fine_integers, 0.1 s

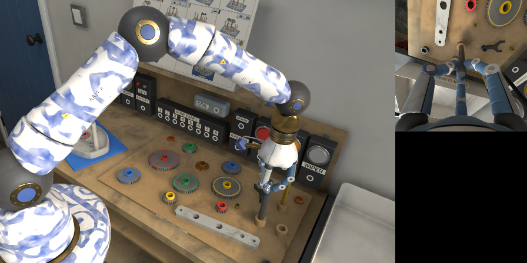R 483 -335 153, 0 0 -100, 99 -12 0, 11, tips 0 -13 146, 13 7 146, -11 6 146. Base. Camera -122 -467 685, 72 43 -55, 54 -84 7
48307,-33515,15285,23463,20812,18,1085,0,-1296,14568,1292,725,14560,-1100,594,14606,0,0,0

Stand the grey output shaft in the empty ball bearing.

48321,-33459,16657,23455,20807,22,0,0,274,13774,-690,-389,13276,977,-589,13223,5,-21,-1
